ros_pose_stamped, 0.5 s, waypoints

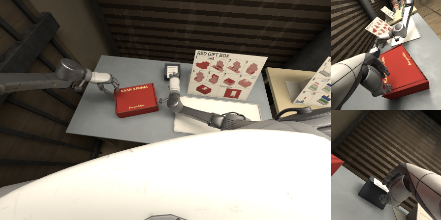R 651 -197 84, 70 -21 -68, 66 -19 73, 29, tips 15 28 134, 25 74 135, 6 74 135, -12 74 131. L 597 192 168, -5 -3 -100, -15 99 -2, 26, tips 15 -30 134, 25 -72 136, 6 -72 135, -11 -72 131. Base. Head -14 65. Camera 115 -14 806, 40 -10 -91, -24 -97 0
right_pose: {position: {x: 0.6512, y: -0.1968, z: 0.0835}, orientation: {x: 0.734, y: 0.551, z: 0.238, w: 0.319}}
right_gripper: {position: 0.0292}
right_thumb: {thumb_x: 0.0149, thumb_y: 0.0281, thumb_z: 0.1343}
right_index: {index_x: 0.0249, index_y: 0.0736, index_z: 0.1353}
right_middle: {middle_x: 0.0064, middle_y: 0.0735, middle_z: 0.1351}
right_ring: {ring_x: -0.0116, ring_y: 0.0741, ring_z: 0.1315}
left_pose: {position: {x: 0.5969, y: 0.1922, z: 0.1684}, orientation: {x: 0.077, y: -0.997, z: 0.014, w: 0.027}}
left_gripper: {position: 0.0258}
left_thumb: {thumb_x: 0.0151, thumb_y: -0.0297, thumb_z: 0.1342}
left_index: {index_x: 0.0247, index_y: -0.0716, index_z: 0.1355}
left_middle: {middle_x: 0.0065, middle_y: -0.0719, middle_z: 0.1355}
left_ring: {ring_x: -0.0115, ring_y: -0.0722, ring_z: 0.1311}
base: {forward: 0.0000, left: 0.0000, turn_left: 0.000}
head: {pan: -0.243, tilt: 1.136}

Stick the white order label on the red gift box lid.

right_pose: {position: {x: 0.6824, y: -0.2045, z: 0.0812}, orientation: {x: 0.734, y: 0.551, z: 0.238, w: 0.317}}
right_gripper: {position: 0.0296}
right_thumb: {thumb_x: 0.0147, thumb_y: 0.0279, thumb_z: 0.1343}
right_index: {index_x: 0.0249, index_y: 0.0738, index_z: 0.1353}
right_middle: {middle_x: 0.0063, middle_y: 0.0740, middle_z: 0.1351}
left_pose: {position: {x: 0.5967, y: 0.1920, z: 0.1684}, orientation: {x: 0.077, y: -0.997, z: 0.014, w: 0.027}}
left_gripper: {position: 0.0256}
left_thumb: {thumb_x: 0.0152, thumb_y: -0.0300, thumb_z: 0.1348}
left_index: {index_x: 0.0248, index_y: -0.0720, index_z: 0.1355}
left_middle: {middle_x: 0.0062, middle_y: -0.0717, middle_z: 0.1355}
left_ring: {ring_x: -0.0115, ring_y: -0.0730, ring_z: 0.1312}
base: {forward: 0.0001, left: 0.0000, turn_left: 0.000}
